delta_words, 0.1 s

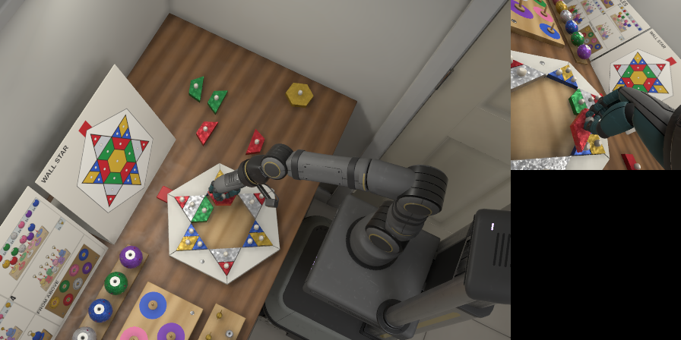R 71 1389 465, -2 100 0, -100 -2 -7, 4, tips 13 30 104, 21 46 106, 5 46 105. Base. Camera 1461, 10 93 36, 99 -11 0

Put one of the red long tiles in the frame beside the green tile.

R right 0 tipaway 0 close 4t501511497i498493497m500495497 B500500500
